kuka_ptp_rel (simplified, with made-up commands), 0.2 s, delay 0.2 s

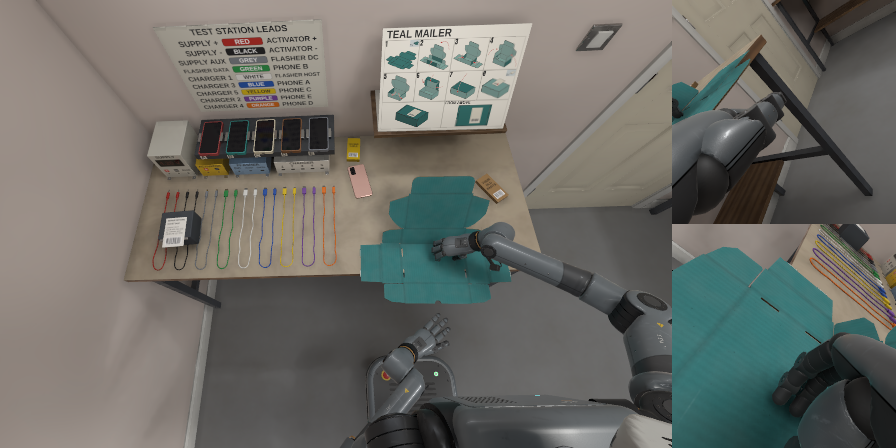R joints 45 42 -68 86 86 -43 -45, 539 -66 839, 2 0 -100, 13 99 0, 41, tips 17 17 123, 26 74 124, 6 75 124, -15 76 121. L joints -28 32 -50 112 10 -21 -13, 259 35 759, 12 -17 -98, -57 79 -21, 26, tips 58 -103 74, 33 -138 102, 6 -153 102, -22 -144 97. Torso joints 771. Base. Camera 191 300 1940, 41 2 -91, -2 -100 -3

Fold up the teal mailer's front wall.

R: PTP_REL {A1 0.00, A2 0.00, A3 0.00, A4 0.03, A5 -0.04, A6 0.00, A7 0.05}
R: GRIP(38.6)
R: SET_thumb({thumb_x -0.1, thumb_y 1.4, thumb_z -0.1})
R: SET_index({index_x 0.0, index_y 1.2, index_z 0.5})
L: PTP_REL {A1 0.06, A2 0.12, A3 0.02, A4 0.02, A5 0.11, A6 0.05, A7 0.02}
L: GRIP(27.0)
